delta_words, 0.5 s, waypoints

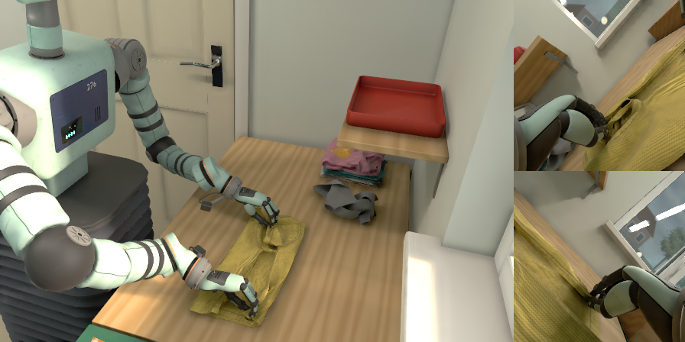R 1 703 608, 49 85 -20, 79 -53 -31, 0, tips 15 36 103, 20 47 105, 3 46 105. L 46 687 871, 44 88 -14, -84 47 27, 0, tips 14 -38 102, 18 -49 105, 4 -46 104. Base. Camera 723, 1 52 86, 100 -2 0

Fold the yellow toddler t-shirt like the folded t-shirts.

R left 4 away 1 open 13t498491501i497505500m500505500 L left 4 down 1 away 2 open 13t499512502i499497501m499494501 B500500500
